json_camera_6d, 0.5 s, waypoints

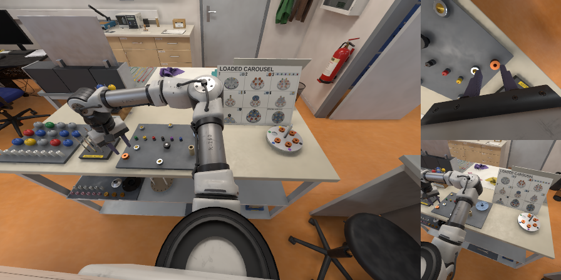R -369 33 587, 0 66 75, -64 58 -50, 40. Base. Camera 545, 0 -66 -75
{"arm": {"position": [-0.369, 0.033, 0.587], "rotation": [0.772, 0.478, -0.420, -0.636, 0.584, -0.505], "gripper": 0.040}, "base": [0.000, 0.000, 0.000]}

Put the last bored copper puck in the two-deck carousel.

{"arm": {"position": [-0.382, 0.054, 0.607], "rotation": [0.777, 0.473, -0.415, -0.629, 0.588, -0.509], "gripper": 0.040}, "base": [0.000, 0.000, 0.000]}
